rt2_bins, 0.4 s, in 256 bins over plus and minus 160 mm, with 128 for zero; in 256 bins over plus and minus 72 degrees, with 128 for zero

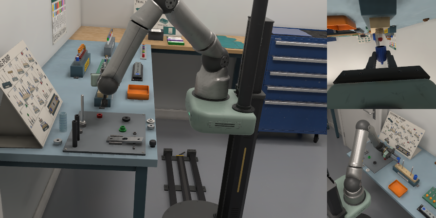R 504 7 122, 18 -97 -17, 98 18 0, 28. Base. Camera 348 1527 598, -7 -93 -37, -100 4 7

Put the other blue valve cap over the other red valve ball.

0 129 122 125 128 128 128 209 128 128 128
